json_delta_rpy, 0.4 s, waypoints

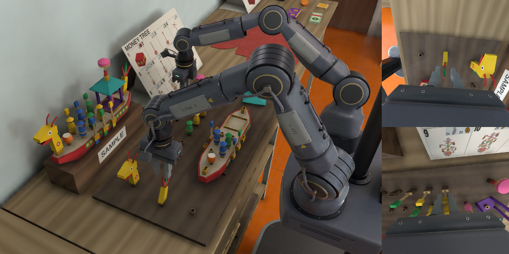R 636 -136 891, 0 0 -100, -1 -100 0, 13. L 487 301 929, 0 0 -100, 100 -1 0, 25. Base. Camera 81 943 1746, 33 -68 -65, -90 -44 0

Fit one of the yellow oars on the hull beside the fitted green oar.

{"right": {"position": {"x": -1.3, "y": 0.9, "z": 35.3}, "rotation": {"roll": 0.1, "pitch": -0.1, "yaw": 0.0}, "grip": 0.09}, "base": {"forward": 0.3, "left": 0.1, "turn_left": 0.0}}
